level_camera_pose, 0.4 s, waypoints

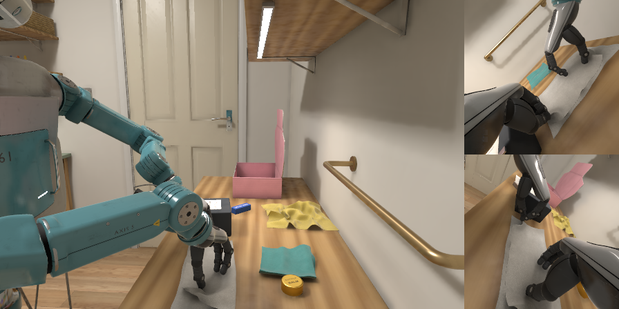R -46 362 534, 1 100 1, 55 -2 83, 44, tips 15 17 125, 21 76 125, 4 77 125. L -93 352 683, 11 99 -2, -97 11 21, 0, tips 14 -50 120, 22 -49 123, 5 -51 123. Base. Camera 378, 0 19 98, 100 0 0
R488590384501600501555498583044t500500500i500500500m500500500 L477588421511599498403511521000t500500500i500500500m500500500 B500500500

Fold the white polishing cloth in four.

R488591383501600502555498583045t501500499i500501500 L478581419504600499405504532012t501516504i499490502m500491502
